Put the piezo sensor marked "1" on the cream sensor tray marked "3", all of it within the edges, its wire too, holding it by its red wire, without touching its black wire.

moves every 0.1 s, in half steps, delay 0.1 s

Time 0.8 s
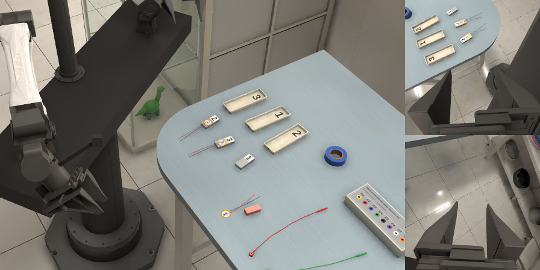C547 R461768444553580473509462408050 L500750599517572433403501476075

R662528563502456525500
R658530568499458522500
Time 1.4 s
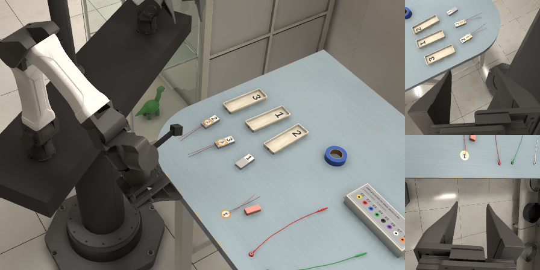C547 R498774459545589488545466418050 L500750599517572433403501476075

R642538591491464518500
R637540598491464518500
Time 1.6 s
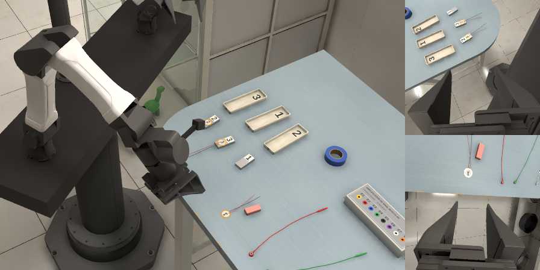C547 R510776466542590491556467424050 L500750599517572433403501476075

R624540597489466518500
R607538590490468516500
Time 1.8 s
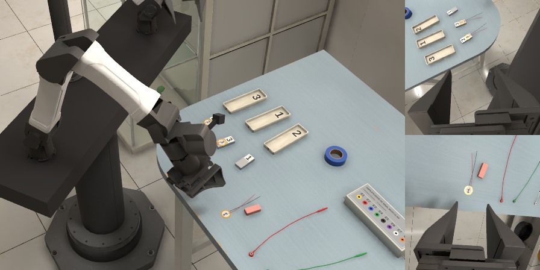C547 R522779474538592493565467432050 L500750599517572433403501476075

R584534576491472512500
R563528563492478508500
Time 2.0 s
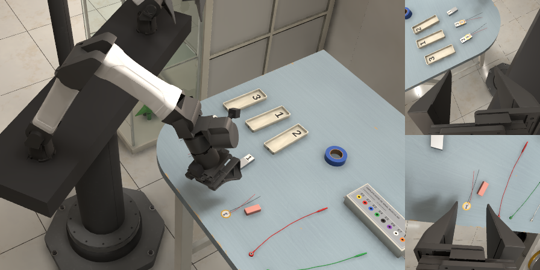C547 R531782481535593493572468439050 L500750599517572433403501476075

R544522546494484507500
R528514530497490505500
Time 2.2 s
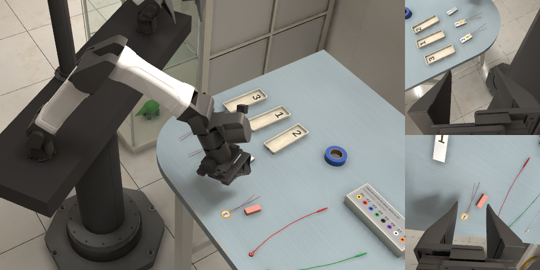C547 R537784487533594493577469445050 L500750599517572433403501476075

R516508518497494503500
R508506508
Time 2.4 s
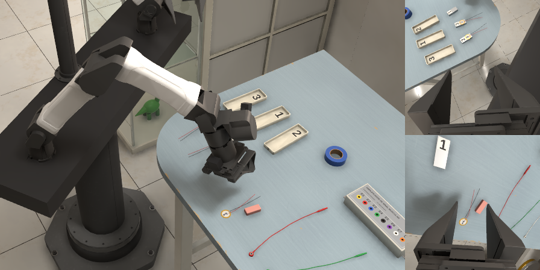C547 R539785489532594493579469447050 L500750599517572433403501476075

hold
hold
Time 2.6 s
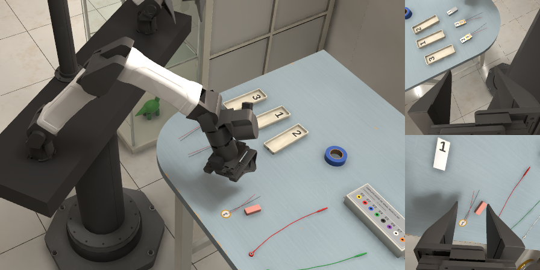C547 R539785489533594493579469447050 L500750599517572433403501476075

R502506500501498502460
R507524496509500506460
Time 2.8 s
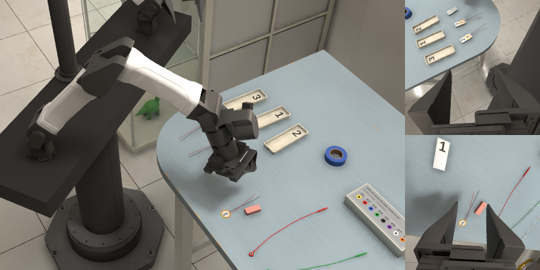C547 R539785489533594493579469447048 L500750599517572433403501476075

R515544491516502512472
R518564484522506518500
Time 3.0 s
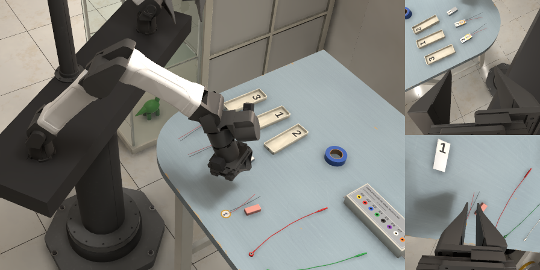C547 R540787489531595496579472446008 L500750599517572433403501476075

R520570476526508519500
R518566476526508519500
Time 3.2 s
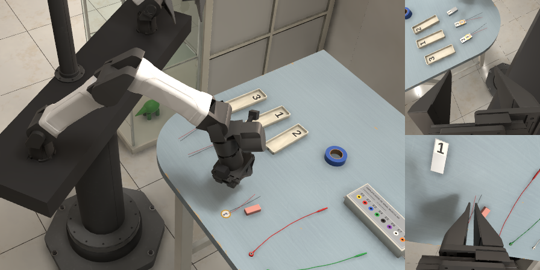C547 R542794487525597503580482442008 L500750599517572433403501476075

R518558478523508516500
R515548483519506513500
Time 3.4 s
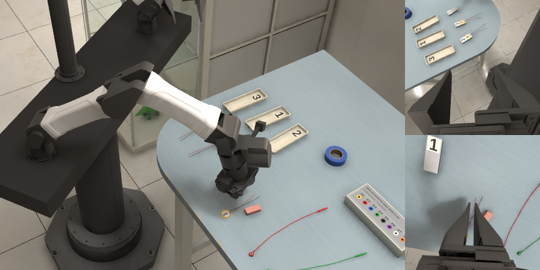C547 R543798485521597508579488440008 L500750599517572433403501476075

R509538488516504510500
R504526493
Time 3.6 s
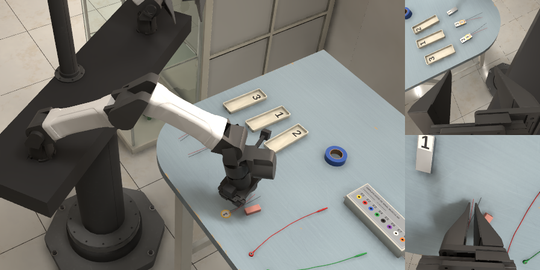C547 R545801484518598513579494439008 L500750599517572433403501476075

hold
R500508498501502502500
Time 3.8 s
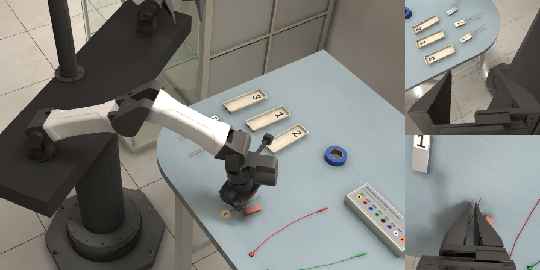C547 R545803484516597516578497438008 L500750599517572433403501476075

hold
R499504496
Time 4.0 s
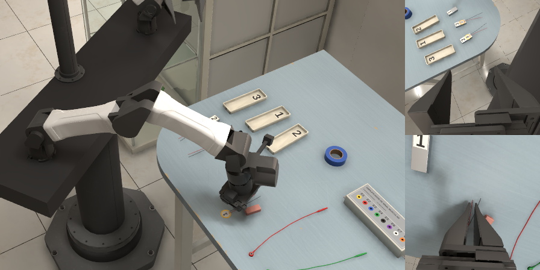C547 R545803484516597516578497438008 L500750599517572433403501476075

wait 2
R494516499506502501500
R490528498510502502500
